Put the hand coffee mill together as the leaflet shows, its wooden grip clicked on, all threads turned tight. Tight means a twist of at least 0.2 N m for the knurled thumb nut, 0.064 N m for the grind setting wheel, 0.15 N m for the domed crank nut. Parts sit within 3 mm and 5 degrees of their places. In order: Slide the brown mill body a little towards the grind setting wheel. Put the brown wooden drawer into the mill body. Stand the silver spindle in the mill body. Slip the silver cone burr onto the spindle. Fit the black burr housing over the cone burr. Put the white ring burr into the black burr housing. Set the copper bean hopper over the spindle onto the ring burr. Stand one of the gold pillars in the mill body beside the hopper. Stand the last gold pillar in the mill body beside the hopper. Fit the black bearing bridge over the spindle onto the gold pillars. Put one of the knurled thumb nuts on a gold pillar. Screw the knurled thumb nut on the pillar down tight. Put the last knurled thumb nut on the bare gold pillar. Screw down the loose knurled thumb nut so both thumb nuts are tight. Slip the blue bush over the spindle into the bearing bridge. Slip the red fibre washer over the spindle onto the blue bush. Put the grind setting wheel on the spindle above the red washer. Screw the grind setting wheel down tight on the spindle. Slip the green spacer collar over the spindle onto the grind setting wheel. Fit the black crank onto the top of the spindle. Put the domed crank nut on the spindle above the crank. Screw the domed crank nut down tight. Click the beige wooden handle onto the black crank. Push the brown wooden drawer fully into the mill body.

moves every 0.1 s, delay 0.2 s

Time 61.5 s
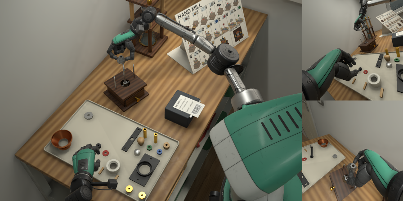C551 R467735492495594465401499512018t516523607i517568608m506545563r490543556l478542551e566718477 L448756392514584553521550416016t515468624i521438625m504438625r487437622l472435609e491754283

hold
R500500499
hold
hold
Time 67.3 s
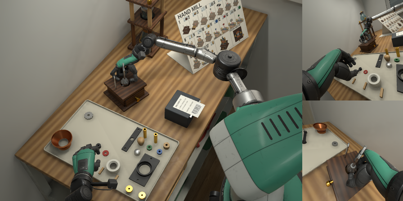C551 R467767493496593465401501512026t516519606i517575608m506544572r490539562l478539557e571728479 L448756392514584553521550416016t515468624i521438625m504438625r487437622l472435609e491754283

Rr500501502
Rl501500501
R501494500 L500500494
R501484500 L500501485
R500471499 L500502473
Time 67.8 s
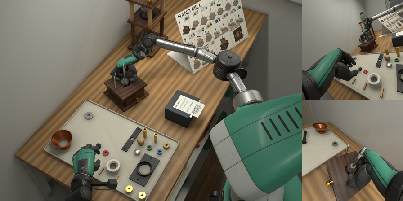C551 R468766493496593465401501512026t516519606i517575608m506543574r490540566l479539559e571728479 L447756391514584553521550416016t515468624i521438625m504438625r487437622l472435609e492754282

R500461499 L500504462
R500455499 L500504456
R501453499 L500505454
R501459500 L500504460e514499473
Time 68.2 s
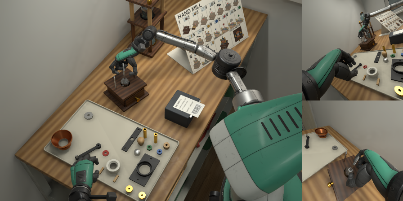C551 R467752493496593465401500512026t516519606i517575608m506543574r490540566l479539559e569725478 L447758378513583553521550416016t515468624i521438625m504438625r487437622l472435609e496755272

R500468500 L500503469
R500481500 L500502481
R500492500
L500500499
